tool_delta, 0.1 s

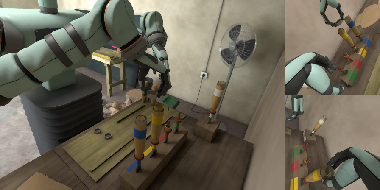R 37 204 387, -1 100 -1, 100 1 2, 24, tips 13 20 104, 20 57 105, 5 57 105. L 74 229 592, 1 100 -2, -48 2 88, 37, tips 13 -15 104, 20 -64 106, 5 -64 105. Base. Camera 491, 2 48 88, 100 -5 0

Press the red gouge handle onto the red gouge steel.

R492520511499499501485t501515496i499492498m500494498 L468549518499500505499t500501500i500500500m500500500 B500500500
